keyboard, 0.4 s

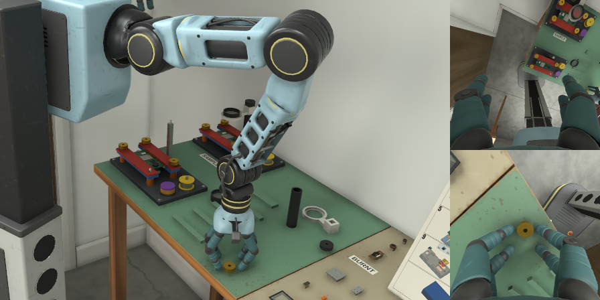R 71 742 961, 0 100 0, -100 0 -3, 33, tips 19 -25 131, 19 24 131, -19 25 131, -19 -25 131. L -230 321 1449, 0 100 0, 86 0 -50, 112, tips 19 66 131, 19 -66 131, -19 -66 131, -19 66 131. Base. Camera 759, 4 45 89, 100 -8 0

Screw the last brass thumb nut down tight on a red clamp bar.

R> x11 thumb 0 5 0 index 0 -6 0 middle 0 -5 0 ring 0 5 0
